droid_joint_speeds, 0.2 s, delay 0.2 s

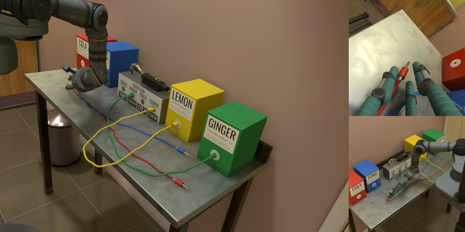R joints 47 -74 95 83 -42 -71 112, 476 293 32, 5 88 -47, 2 47 88, 34. Torso joints 904. Camera -81 -893 605, 65 59 -47, 72 -68 15

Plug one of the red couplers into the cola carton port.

[-0.07, 0.08, 0.08, -0.11, -0.06, 0.01, 0.05, 0.93, -0.001]
